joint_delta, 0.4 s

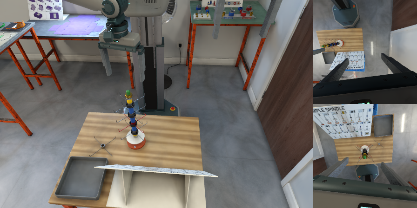R joints 104 20 -106 97 -78 77 -88, 604 -47 445, 0 0 -100, -31 -95 0, 128. L joints 119 41 -107 80 -69 97 -143, 667 320 633, 0 0 -100, 0 100 0, 128. Torso joints 886. Base. Camera 1226 86 898, -71 -2 -70, 0 100 -3

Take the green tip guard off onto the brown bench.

R492500496501492494502460 L500500500500500500500500 B500500500
